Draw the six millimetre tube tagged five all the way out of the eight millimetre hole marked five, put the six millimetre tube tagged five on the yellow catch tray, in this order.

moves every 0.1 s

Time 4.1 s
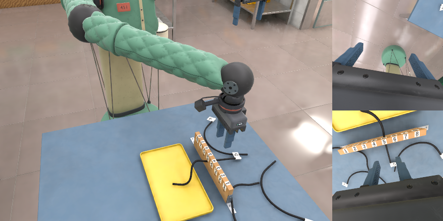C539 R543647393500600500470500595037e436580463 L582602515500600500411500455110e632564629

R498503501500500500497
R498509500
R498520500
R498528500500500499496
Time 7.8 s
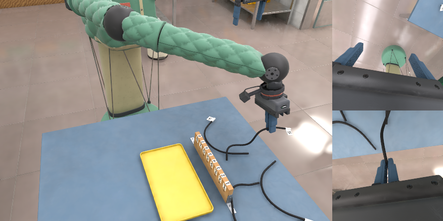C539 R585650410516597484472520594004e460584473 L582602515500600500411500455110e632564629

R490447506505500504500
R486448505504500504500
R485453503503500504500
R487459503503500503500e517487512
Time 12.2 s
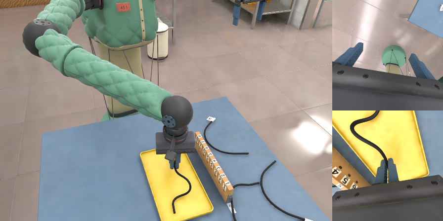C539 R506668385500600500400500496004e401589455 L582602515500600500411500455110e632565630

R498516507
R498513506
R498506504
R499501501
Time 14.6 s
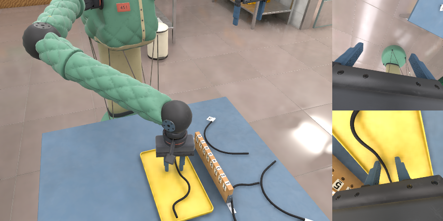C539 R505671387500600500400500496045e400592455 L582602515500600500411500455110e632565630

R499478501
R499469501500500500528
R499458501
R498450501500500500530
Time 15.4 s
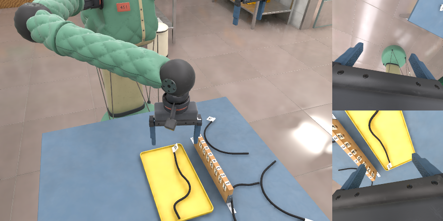C539 R506641387500600500400500496109e398577456 L582602515500600500411500455110e632565630

R499489500
hold
hold
R498498501
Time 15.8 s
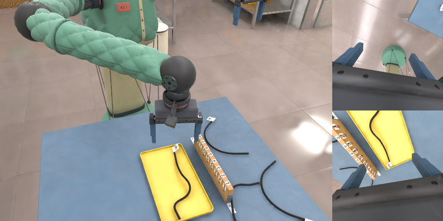C539 R506639387500600500400500496109e399576456 L582602515500600500411500455110e632565630

hold
hold
hold
hold
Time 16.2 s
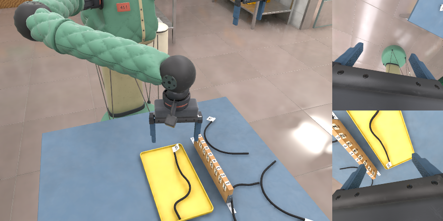C539 R506639387500600500400500496109e399576456 L582602515500600500411500455110e632565630

hold
hold
hold
hold
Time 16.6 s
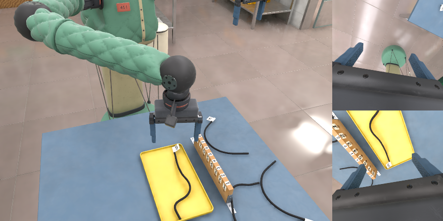C539 R506639387500600500400500496109e399576456 L582602515500600500411500455110e632565630

hold
hold
hold
hold
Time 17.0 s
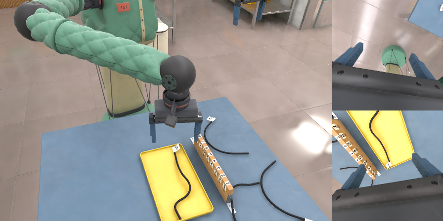C539 R506639387500600500400500496109e399576456 L582602515500600500411500455110e632565630

hold
hold
hold
hold
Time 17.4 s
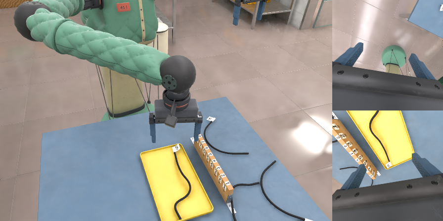C539 R506639387500600500400500496109e399576456 L582602515500600500411500455110e632565630

hold
hold
hold
hold
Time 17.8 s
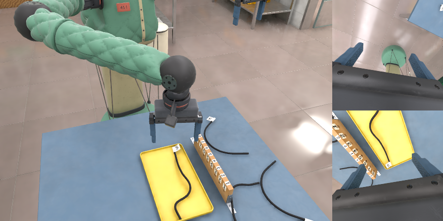C539 R506639387500600500400500496109e399576456 L582602515500600500411500455110e632565630

hold
hold
hold
hold
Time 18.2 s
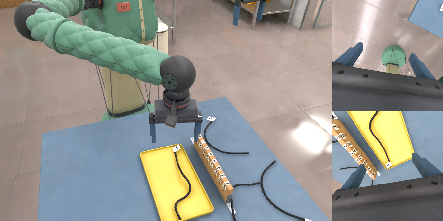C539 R506639387500600500400500496109e399576456 L582602515500600500411500455110e632565630

hold
hold
hold
hold
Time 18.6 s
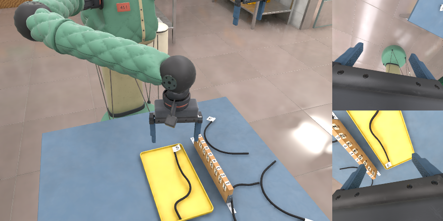C539 R506639387500600500400500496109e399576456 L582602515500600500411500455110e632565630

hold
hold
hold
hold
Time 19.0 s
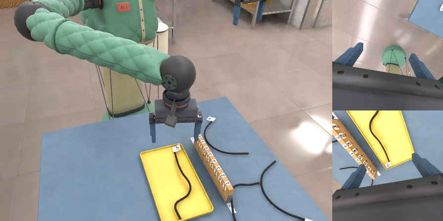C539 R506639387500600500400500496109e399576456 L582602515500600500411500455110e632565630

hold
hold
hold
hold
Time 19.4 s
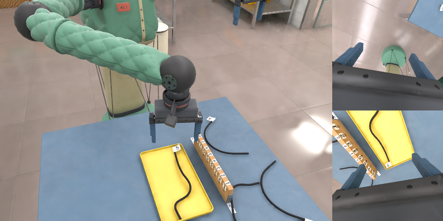C539 R506639387500600500400500496109e399576456 L582602515500600500411500455110e632565630

done
